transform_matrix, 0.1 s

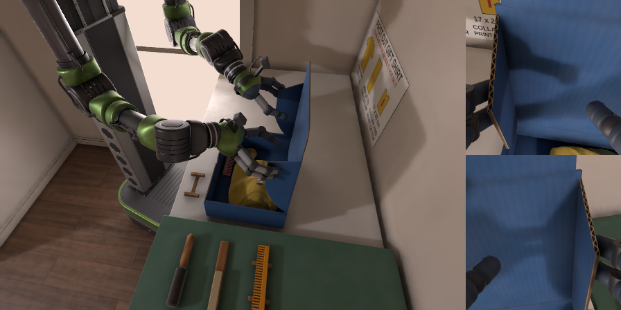R 656 -172 252, 91 25 -34, 26 -96 0, 72, tips 0 -45 145, 12 45 146, -12 44 147. L 597 16 251, 77 33 -54, 39 -92 0, 71, tips 0 44 145, 12 -45 146, -12 -43 147. Base. Camera 773 -562 730, -33 56 -76, 87 49 -2
right matrix: 0.331 0.263 0.906 0.656 0.089 -0.965 0.247 -0.172 0.939 -0.001 -0.343 0.252; gripper: 0.072; thumb: 0.000 -0.045 0.145; index: 0.012 0.045 0.146; middle: -0.012 0.044 0.147
left matrix: 0.501 0.388 0.773 0.597 0.209 -0.922 0.327 0.016 0.840 -0.003 -0.543 0.251; gripper: 0.071; thumb: 0.000 0.044 0.145; index: 0.012 -0.045 0.146; middle: -0.012 -0.043 0.147
base: 0.000 0.000 0.000

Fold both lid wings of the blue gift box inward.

right matrix: 0.330 0.288 0.899 0.652 0.098 -0.958 0.271 -0.166 0.939 -0.002 -0.344 0.252; gripper: 0.070; thumb: 0.000 -0.044 0.145; index: 0.012 0.043 0.146; middle: -0.012 0.039 0.147
left matrix: 0.508 0.364 0.781 0.598 0.195 -0.931 0.307 0.011 0.839 -0.004 -0.544 0.251; gripper: 0.070; index: 0.012 -0.043 0.147; middle: -0.012 -0.040 0.146
